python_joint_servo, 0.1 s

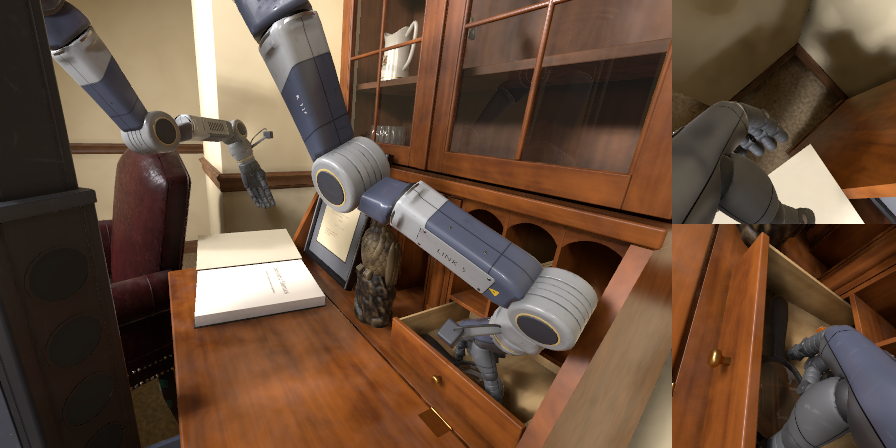R joints 76 31 49 42 7 -88 -143, 136 -574 739, 6 -13 -99, 92 38 1, 70, tips 15 -12 123, 15 103 125, 6 43 74, -10 40 66, -21 39 60. L joints -12 43 14 44 10 -74 37, 596 42 877, -32 -63 -71, -76 -28 59, 70, tips 15 -4 125, 21 -89 126, 4 -89 125, -12 -90 122, -27 -92 108. Torso joints 699. Camera -335 -458 1127, 92 26 -31, 29 -96 4
right.servo_j([1.335, 0.533, 0.856, 0.734, 0.114, -1.543, -2.496])
right.gripper.move(0.070)
right.move_thumb(0.015, -0.012, 0.123)
right.move_index(0.015, 0.103, 0.125)
right.move_middle(0.006, 0.043, 0.074)
right.move_ring(-0.010, 0.040, 0.066)
right.move_little(-0.021, 0.039, 0.060)
left.servo_j([-0.217, 0.746, 0.238, 0.772, 0.183, -1.285, 0.653])
left.gripper.move(0.070)
left.move_thumb(0.015, -0.004, 0.125)
left.move_index(0.021, -0.089, 0.126)
left.move_middle(0.004, -0.089, 0.125)
left.move_ring(-0.012, -0.090, 0.122)
left.move_little(-0.027, -0.092, 0.108)
torso.move(0.699)

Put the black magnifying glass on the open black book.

right.servo_j([1.337, 0.534, 0.856, 0.727, 0.113, -1.536, -2.497])
right.move_index(0.015, 0.105, 0.124)
right.move_middle(0.006, 0.044, 0.075)
left.move_index(0.021, -0.090, 0.126)
left.move_ring(-0.012, -0.089, 0.121)
